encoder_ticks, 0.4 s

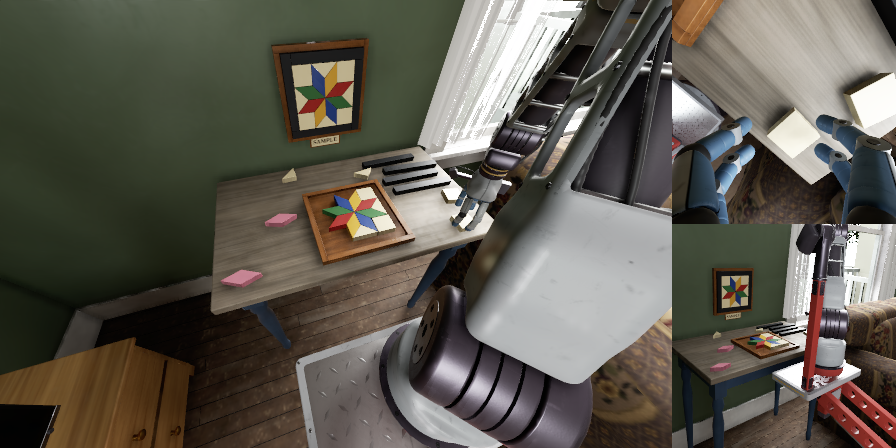R joints 46 28 122 1 30 -4, 623 -328 53, 0 1 -100, 74 -68 0, 71, tips 18 -43 147, 18 44 147, -18 44 146, -18 -44 147. Torso joints 354. Camera 305 167 541, 62 -19 -76, -29 -96 0
2568,2369,3431,2057,2392,2003,71,18,-43,147,18,44,147,-18,44,146,-18,-44,147,354

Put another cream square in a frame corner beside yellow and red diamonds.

2589,2387,3407,2047,2395,2019,71,18,-45,147,18,44,147,-18,44,147,-18,-44,147,354
